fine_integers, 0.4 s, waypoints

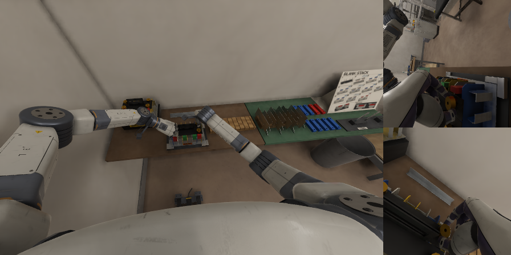R 629 -108 104, 2 1 -100, 100 0 2, 10, tips 14 29 124, 16 64 125, 7 44 67, -10 40 59, -21 39 54. L 574 43 103, 40 -37 -84, 65 76 -2, 10, tips 14 -29 124, 15 -64 126, 6 -44 68, -10 -40 60, -21 -40 54. Base. Head -7 53. Camera 124 -10 745, 59 -7 -80, -12 -99 0
62857,-10847,10361,22187,22114,380,986,1397,2923,12379,1556,6403,12519,664,4414,6680,-962,4007,5918,-2099,3936,5385,57380,4308,10272,8855,24360,-2913,990,1439,-2924,12385,1495,-6438,12564,644,-4390,6794,-978,-3986,5970,-2108,-3967,5422,0,0,0,-1189,9297

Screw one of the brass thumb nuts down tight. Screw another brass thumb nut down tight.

62800,-10801,10474,17047,26227,281,1466,1383,2508,12414,1562,6751,12547,664,4414,6880,-962,4007,6118,-2099,3936,5485,57226,4258,10285,3460,25491,-1338,1587,1488,-2356,12395,1492,-6798,12547,644,-4390,6995,-978,-3986,6070,-2108,-3967,5522,-11,4,8,-1191,9298
